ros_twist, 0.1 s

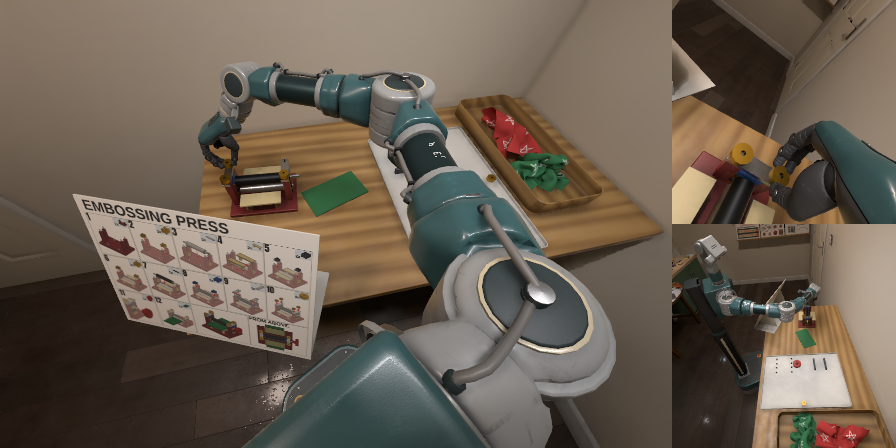R 673 -101 918, 0 0 -100, 53 85 0, 16, tips 15 32 123, 24 63 125, 6 63 124, -10 40 59, -21 39 54. Base. Head -36 58. Camera 110 -45 1385, 43 -31 -85, -59 -80 0

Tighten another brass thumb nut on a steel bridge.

twist: {linear: {x: 0.000, y: 0.000, z: 0.000}, angular: {x: 0.00, y: 0.00, z: -0.96}}
gripper: {position: 0.001}
thumb: {thumb_x: 0.000, thumb_y: 0.000, thumb_z: 0.000}
index: {index_x: 0.000, index_y: 0.000, index_z: 0.000}
middle: {middle_x: 0.000, middle_y: 0.000, middle_z: 0.000}
ring: {ring_x: 0.000, ring_y: 0.000, ring_z: 0.000}
little: {little_x: -0.003, little_y: 0.010, little_z: -0.007}
cmd_vel: {linear: {x: 0.000, y: 0.000}, angular: {z: 0.00}}
head: {pan: 0.00, tilt: 0.00}
